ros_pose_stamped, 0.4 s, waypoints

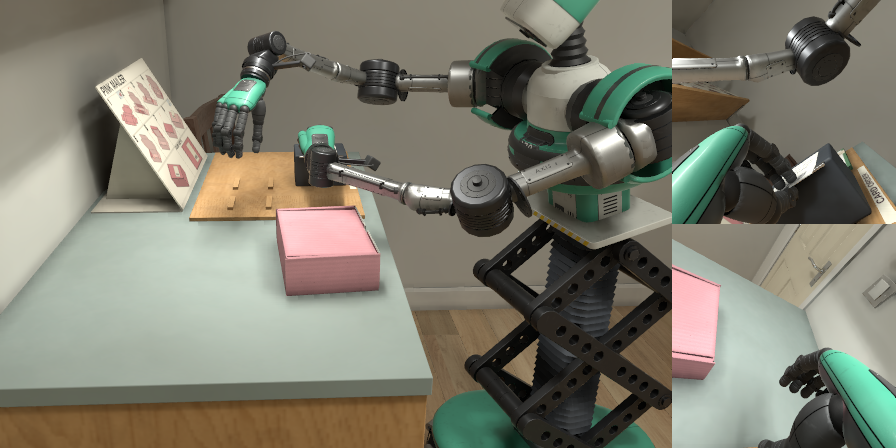R 662 -169 1006, 8 10 -99, 63 76 13, 61, tips 15 9 125, 20 84 125, 4 85 125, -13 86 122, -28 87 109. L 465 -308 939, -17 -77 -61, 14 60 -79, 2, tips 16 -39 124, 21 -55 125, 4 -57 125, -13 -54 123, -28 -53 109. Base. Camera 882 1095 1347, -28 -89 -36, -95 30 1
right_pose: {position: {x: 0.6621, y: -0.1686, z: 1.0057}, orientation: {x: 0.338, y: 0.939, z: 0.062, w: 0.020}}
right_gripper: {position: 0.0611}
right_thumb: {thumb_x: 0.0154, thumb_y: 0.0086, thumb_z: 0.1248}
right_index: {index_x: 0.0205, index_y: 0.0843, index_z: 0.1254}
right_middle: {middle_x: 0.0038, middle_y: 0.0850, middle_z: 0.1253}
right_ring: {ring_x: -0.0127, ring_y: 0.0856, ring_z: 0.1216}
right_little: {little_x: -0.0277, little_y: 0.0874, little_z: 0.1094}
left_pose: {position: {x: 0.4651, y: -0.3075, z: 0.9386}, orientation: {x: -0.102, y: -0.893, z: 0.437, w: 0.047}}
left_gripper: {position: 0.0021}
left_thumb: {thumb_x: 0.0155, thumb_y: -0.0389, thumb_z: 0.1235}
left_index: {index_x: 0.0210, index_y: -0.0553, index_z: 0.1250}
left_middle: {middle_x: 0.0038, middle_y: -0.0567, middle_z: 0.1252}
left_ring: {ring_x: -0.0129, ring_y: -0.0536, ring_z: 0.1227}
left_little: {little_x: -0.0278, little_y: -0.0530, little_z: 0.1094}
base: {forward: 0.0000, left: 0.0000, turn_left: 0.000}

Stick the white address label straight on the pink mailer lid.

right_pose: {position: {x: 0.6625, y: -0.1688, z: 1.0054}, orientation: {x: 0.338, y: 0.939, z: 0.062, w: 0.020}}
right_gripper: {position: 0.0608}
right_thumb: {thumb_x: 0.0153, thumb_y: 0.0088, thumb_z: 0.1248}
right_index: {index_x: 0.0210, index_y: 0.0841, index_z: 0.1255}
right_middle: {middle_x: 0.0039, middle_y: 0.0852, middle_z: 0.1253}
right_ring: {ring_x: -0.0127, ring_y: 0.0855, ring_z: 0.1216}
right_little: {little_x: -0.0270, little_y: 0.0871, little_z: 0.1090}
left_pose: {position: {x: 0.4655, y: -0.3077, z: 0.9364}, orientation: {x: -0.101, y: -0.894, z: 0.435, w: 0.048}}
left_gripper: {position: 0.0000}
left_thumb: {thumb_x: 0.0170, thumb_y: -0.0538, thumb_z: 0.1177}
left_index: {index_x: 0.0200, index_y: -0.0439, index_z: 0.1211}
left_middle: {middle_x: 0.0046, middle_y: -0.0494, middle_z: 0.1221}
left_ring: {ring_x: -0.0119, ring_y: -0.0476, ring_z: 0.1197}
left_little: {little_x: -0.0276, little_y: -0.0527, little_z: 0.1093}
base: {forward: -0.0001, left: 0.0001, turn_left: 0.000}
